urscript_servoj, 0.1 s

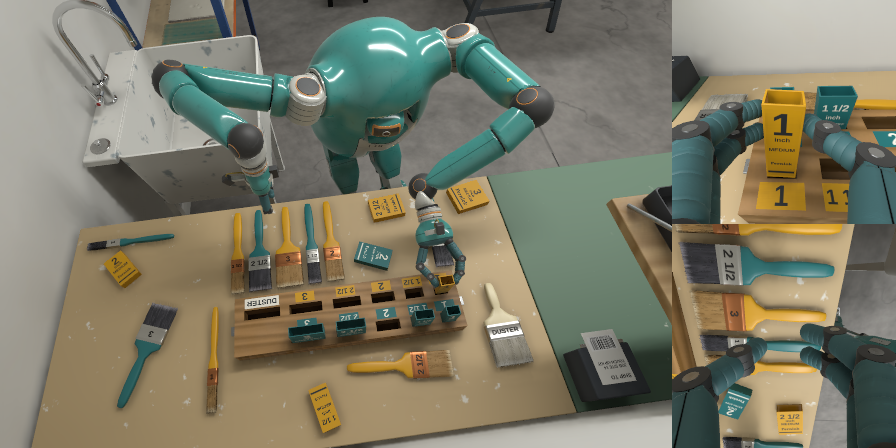R joints 106 133 -67 133 -63 92 37, 281 -419 180, 0 -1 -100, -99 16 0, 28, tips 0 -24 145, 12 22 146, -12 22 147. L joints 128 29 -106 101 -158 74 22, 631 -89 128, 93 -19 -32, -23 -97 -10, 28, tips 0 23 145, 12 -23 146, -12 -23 147. Torso joints 397. Base. Camera 842 -411 1010, -46 14 -88, 37 93 -5
servoj([1.8482, 2.3292, -1.1659, 2.3271, -1.0983, 1.6125, 0.6393]) # right
rq_move(198) # right
set_thumb([0.000, -0.024, 0.145]) # right
set_index([0.012, 0.022, 0.146]) # right
set_middle([-0.012, 0.022, 0.147]) # right
servoj([2.2261, 0.5091, -1.8575, 1.7658, -2.7582, 1.2852, 0.3828]) # left
rq_move(198) # left
set_thumb([0.000, 0.023, 0.145]) # left
set_index([0.012, -0.023, 0.146]) # left
set_middle([-0.012, -0.023, 0.147]) # left
set_torso([0.397])
set_base([0.000, 0.000, 0.0000])

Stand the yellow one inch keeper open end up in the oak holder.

servoj([1.8478, 2.3294, -1.1672, 2.3274, -1.0986, 1.6114, 0.6385]) # right
rq_move(197) # right
set_index([0.012, 0.023, 0.146]) # right
set_middle([-0.012, 0.022, 0.146]) # right
servoj([2.2170, 0.4969, -1.8535, 1.7480, -2.7603, 1.2822, 0.3774]) # left
rq_move(227) # left
set_thumb([0.000, 0.017, 0.143]) # left
set_index([0.012, -0.019, 0.145]) # left
set_middle([-0.012, -0.019, 0.146]) # left
set_base([0.000, 0.000, 0.0002])
